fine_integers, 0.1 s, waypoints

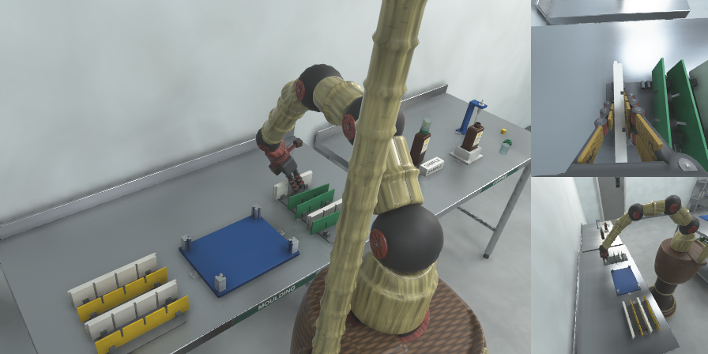R 740 -212 39, 10 -51 -86, -98 -19 0, 16. Base. Camera -391 543 1052, 70 -39 -59, -44 -89 6
73970,-21245,3903,21103,-17434,5827,1558,0,0,0

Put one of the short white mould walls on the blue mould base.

73958,-21172,8670,21281,-17327,5774,774,90,23,-1
